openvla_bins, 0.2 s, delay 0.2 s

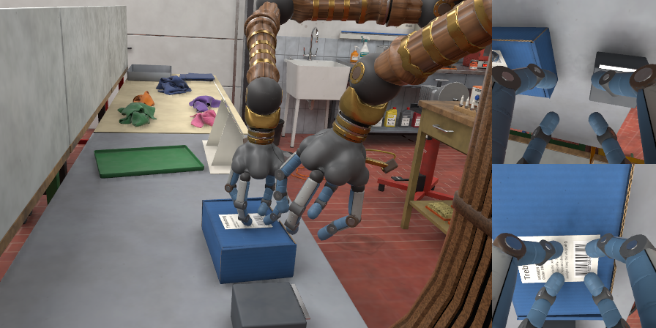R 22 118 1072, -6 94 32, 85 22 -47, 47, tips 0 -33 178, 34 0 179, 0 34 179, -33 0 178. L 109 100 838, -35 83 44, 77 51 -37, 67, tips 0 44 179, 43 0 179, 0 -43 179, -44 0 179. Base. Camera 558, 6 -94 -33

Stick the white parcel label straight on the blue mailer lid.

128 116 124 128 128 128 63 128 128 128 128 128 128 128 128 128 128 128 128 127 128 128 128 128 128 88 128 128 128 128 128 128 128 128 128 128 128 128 128 128 128
